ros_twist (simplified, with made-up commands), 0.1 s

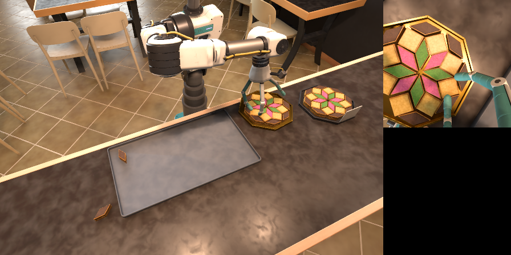R 473 73 41, 24 1 -97, 5 -100 0, 115, tips 0 -138 177, 19 11 200, -26 16 197. Base. Camera 950 -452 721, -59 26 -77, 44 90 -4

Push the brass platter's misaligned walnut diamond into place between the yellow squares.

twist: {linear: {x: -0.013, y: -0.009, z: -0.003}, angular: {x: 0.00, y: 0.00, z: 0.00}}
gripper: {position: 0.117}
thumb: {thumb_x: 0.000, thumb_y: 0.000, thumb_z: 0.000}
index: {index_x: 0.000, index_y: 0.000, index_z: 0.000}
middle: {middle_x: 0.000, middle_y: 0.000, middle_z: 0.000}
cmd_vel: {linear: {x: 0.000, y: 0.000}, angular: {z: 0.00}}
